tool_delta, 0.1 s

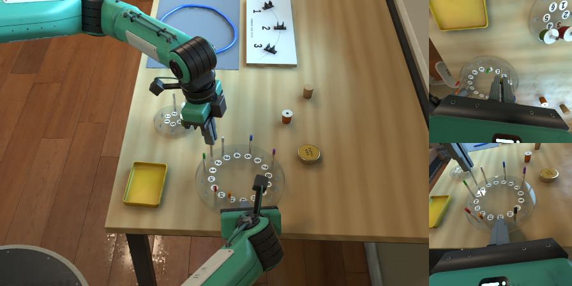R 59 883 612, -6 61 79, 100 0 7, 0. L -12 825 758, 16 99 -6, 35 0 94, 5. Camera 918, 0 74 67, 100 0 0

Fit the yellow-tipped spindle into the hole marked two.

R495500504500499500501 L499500502500500500495
